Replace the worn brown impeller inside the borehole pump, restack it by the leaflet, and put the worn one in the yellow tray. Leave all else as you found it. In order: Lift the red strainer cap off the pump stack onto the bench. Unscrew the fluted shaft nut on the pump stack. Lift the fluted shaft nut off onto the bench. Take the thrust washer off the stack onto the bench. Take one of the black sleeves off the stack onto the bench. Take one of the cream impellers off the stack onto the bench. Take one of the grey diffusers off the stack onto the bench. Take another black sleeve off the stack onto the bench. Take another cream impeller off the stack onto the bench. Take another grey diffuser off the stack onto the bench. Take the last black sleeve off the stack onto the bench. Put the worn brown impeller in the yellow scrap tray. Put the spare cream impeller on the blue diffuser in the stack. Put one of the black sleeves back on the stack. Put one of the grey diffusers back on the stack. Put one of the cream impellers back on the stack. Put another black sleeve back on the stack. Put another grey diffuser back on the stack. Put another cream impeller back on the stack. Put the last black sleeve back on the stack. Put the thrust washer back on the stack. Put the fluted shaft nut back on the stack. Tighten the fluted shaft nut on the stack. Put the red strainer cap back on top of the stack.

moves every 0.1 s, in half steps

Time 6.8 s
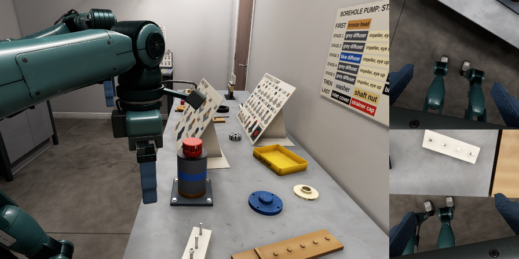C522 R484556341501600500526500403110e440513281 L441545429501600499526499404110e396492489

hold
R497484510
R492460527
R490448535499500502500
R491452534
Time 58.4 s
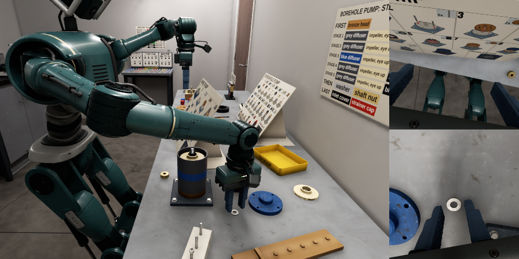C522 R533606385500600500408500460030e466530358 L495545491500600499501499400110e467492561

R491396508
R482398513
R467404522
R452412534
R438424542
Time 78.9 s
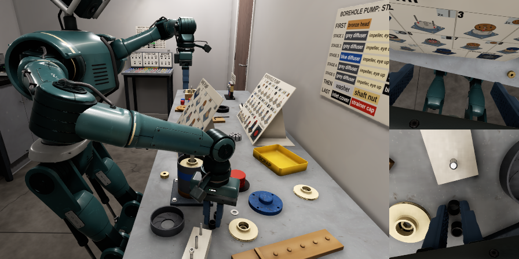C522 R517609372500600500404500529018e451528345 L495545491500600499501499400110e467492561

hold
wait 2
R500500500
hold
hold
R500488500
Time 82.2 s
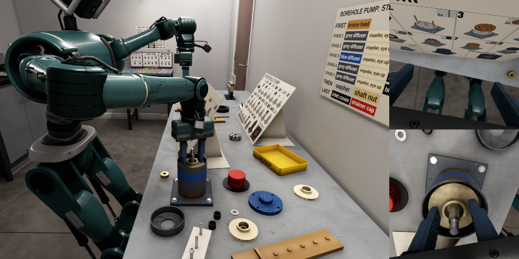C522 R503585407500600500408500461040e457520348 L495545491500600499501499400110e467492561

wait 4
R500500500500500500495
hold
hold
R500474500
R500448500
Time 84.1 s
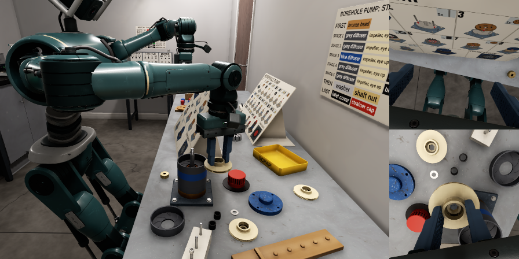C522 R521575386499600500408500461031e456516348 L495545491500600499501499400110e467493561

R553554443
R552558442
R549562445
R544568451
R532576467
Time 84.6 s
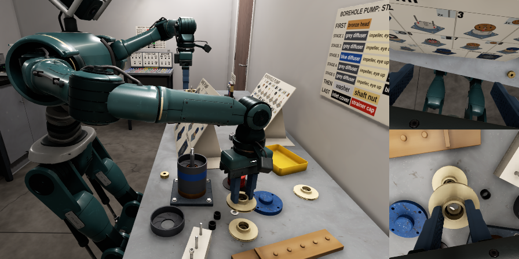C522 R534592371499600500408500461031e462524353 L495545491500600499501499400110e467493561

R519580479
R508566491
R501544498
R502524501
R499514502
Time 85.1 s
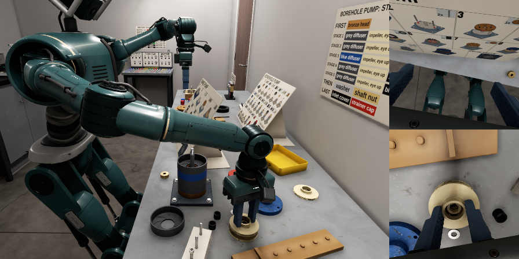C522 R536605369500600500408500461031e465531357 L495545491500600499501499400110e467493561

hold
hold
R500500500
hold
hold
hold
R500500500500500500510
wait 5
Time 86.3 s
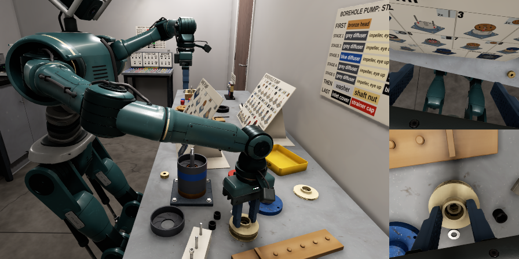C522 R536605369500600500408500461040e465531357 L495545491500600499501499400110e467493561

hold
hold
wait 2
R500488500
R499470502500500500540
R494438508500500500540
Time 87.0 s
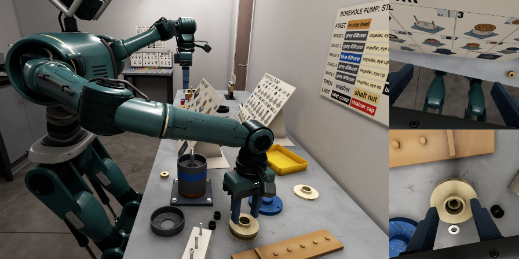C522 R536601369500600500408500461050e464529356 L495545491500600499501499400110e467493561

R486414517500500500540
R471410533500500500540
R454418551500500500536
R444432563
R439442569
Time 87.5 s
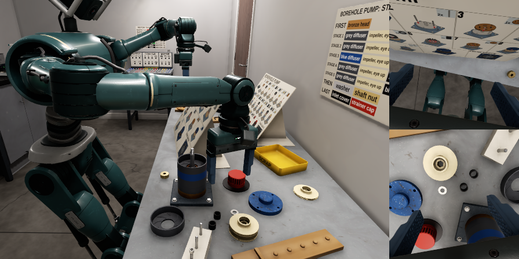C522 R525579382501600500408501460095e458520349 L495545491500600499501499400110e467493561

R435446571
R434446573
R434446576
R437456572e500476503
R444496563
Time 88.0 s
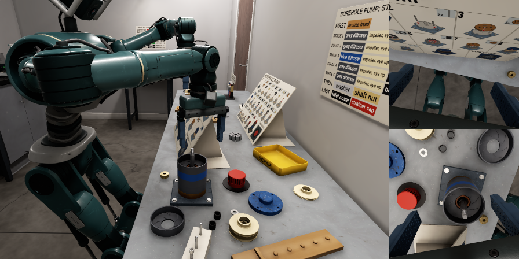C522 R507566401501600500408501460099e455514347 L495545491500600499501499400110e467492561

R454540551
R476566527
R492570509
R499564502
R500556500
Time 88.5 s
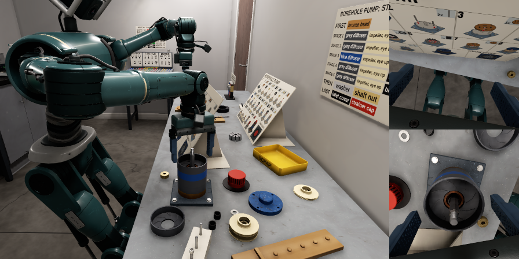C522 R503583406500600500408500461099e456520348 L495545491500600499501499400110e467492561

R500536500
R500516500
hold
R500502500
R500500500500500500485
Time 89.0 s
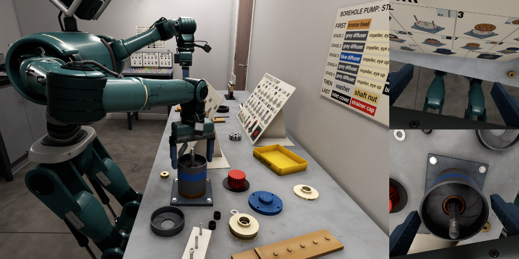C522 R503586406500600500408500460098e456522348 L495545491500600499501499400110e467492561

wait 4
R501500498500500500496
hold
R500500500
hold
R500496500
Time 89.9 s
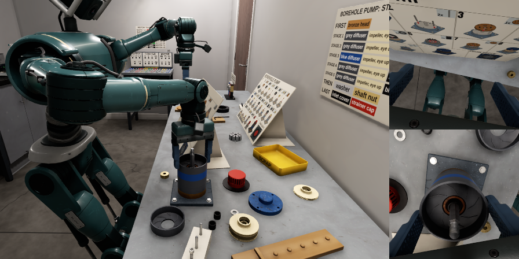C522 R503586406500600500408500460087e456522348 L495545491500600499501499400110e467492561

R500470500
R500442500
R502422501e499464502
R500416497
R492414481500494500500
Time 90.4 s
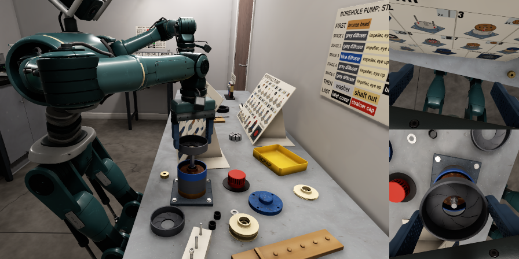C522 R503568406500600500408500460087e456515348 L495545491500600499501499400110e467493561

R483426461500488500500
R472478436500480503500
R464530420500476503500
R461556415500474500500
R461564418500474500500
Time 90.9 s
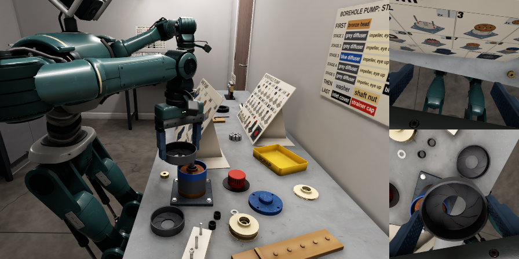C522 R494570386500600500419500442087e440517338 L495545491500600499501499400110e467493561

R468572428500478500500
R473580440500482500500
R481586457500488500500
R487588472498492499500
R493576484
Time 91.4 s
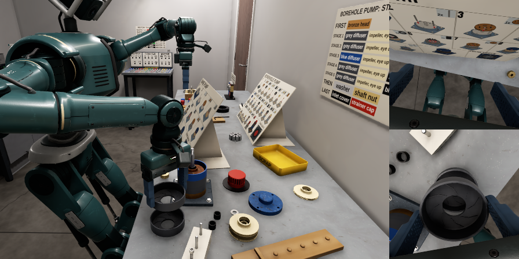C522 R488593373500600500427500432087e427523333 L495545491500600499501499400110e467493561

R497554495500498500500e507502501
R500528500
R502508501
hold
hold
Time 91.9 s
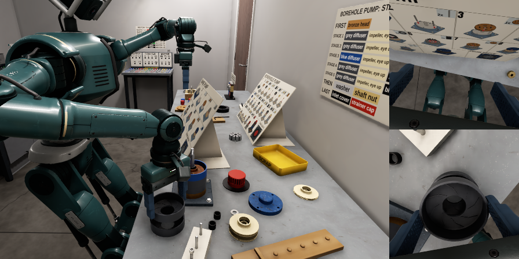C522 R488598373500600500427500431087e428524333 L495545491500600499501499400110e467493561

R500512500
R500524500
R498524499
R500514500
R500510500
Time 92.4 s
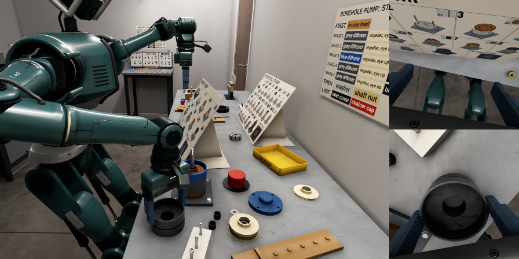C522 R488603373500600500427500431087e429525333 L495545491500600499501499400110e467493561

R500508500
hold
R500502500
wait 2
R500502500500500500512
hold
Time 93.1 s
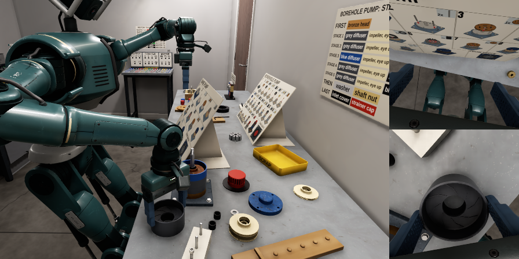C522 R488604373500600500427500431088e429525333 L495545491500600499501499400110e467493561

hold
hold
hold
hold
R500478500
R500452503
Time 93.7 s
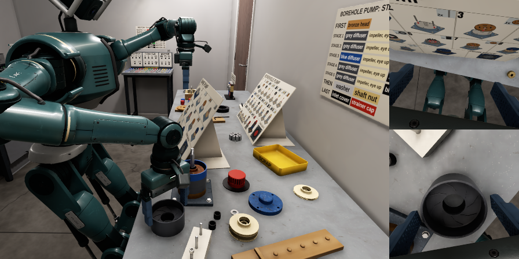C522 R488601373500600500427500431099e428525333 L495545491500600499501499400110e467493561

R504426508500502500500
R507410513500504500460
R513410526500508500460
R519418541500512500460
R525428556499516502460
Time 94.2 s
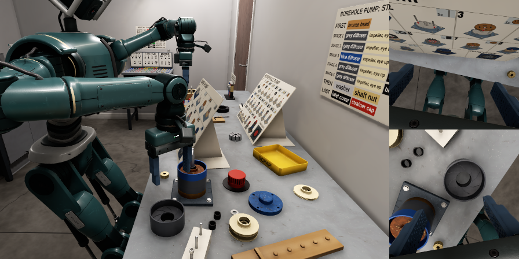C522 R491578380501600500422500437076e430521334 L495545491500600499501499400110e467493561

R528440561500518503460e558474523
R531450566500520500460e563472530
R530456568500522500466e562480532
R532462572500522500500e565482537
R530476568500520500500e561482542
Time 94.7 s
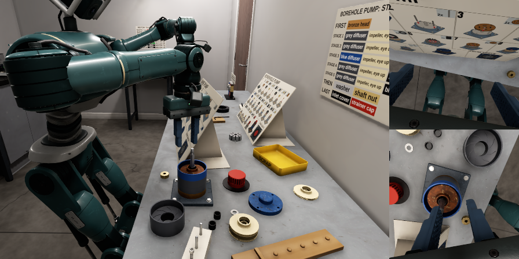C522 R500565399500600500411500453031e448515342 L495545491500600499501499400110e467492561

R525512556500516500500
R517548539501512498500
R509572520
R503580505500502500500
R500578500
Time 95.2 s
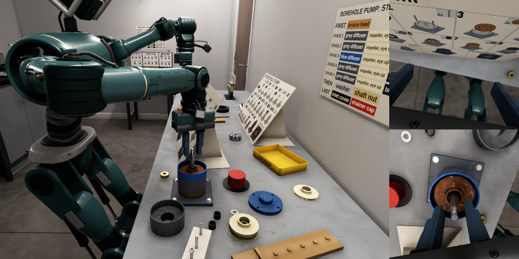C522 R503581406500600500408499460028e456519348 L495545491500600499501499400110e467493561

R498566499
R498542499
R500518500
hold
hold
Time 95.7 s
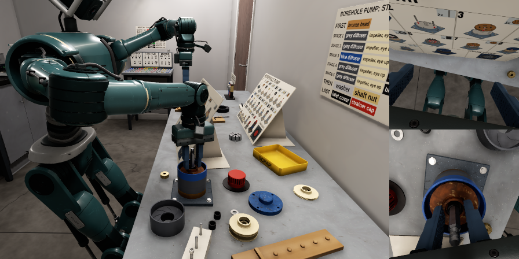C522 R503588406500600500408500460028e457523348 L495545491500600499501499400110e467493561

R500500500500500500487
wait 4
R500500500500500500495
hold
hold
R500466500
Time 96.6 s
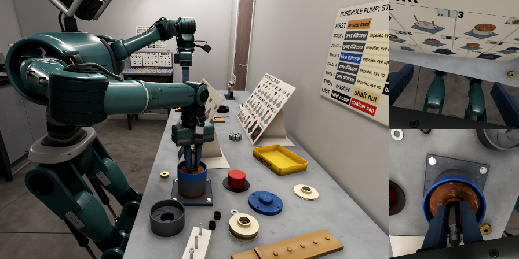C522 R503588406500600500408500460018e457523348 L495545491500600499501499400110e467493561

R500432500e494470495
R500412500e496458499
R500406500500500500500e496462499
R500402497
R496410486
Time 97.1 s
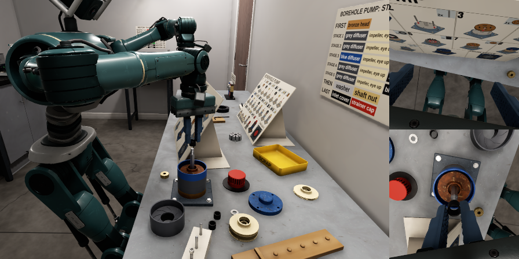C522 R503565406500600500408500460018e455513348 L495545491500600499501499400110e467492561

R487452459
R478498431
R474532420
R474554423
R476562424
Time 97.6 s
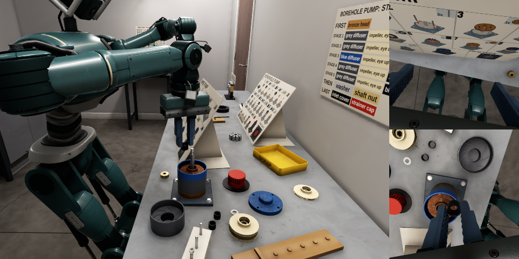C522 R497565389500600500408500460018e442516339 L495545491500600499501499400110e467492561

R476562424
R475560426
R475560426
R475560426
R475562426
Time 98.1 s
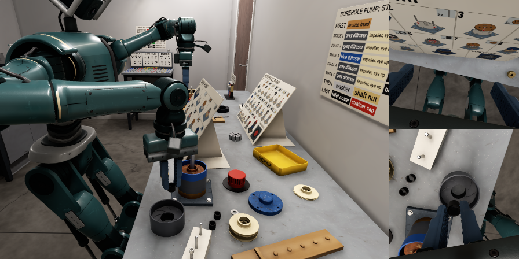C522 R490582369500600500408500460018e425522332 L495545491500600499501499400110e467492561

R477564430500500500500
R480570438
R485580455
R491582473
R497566488
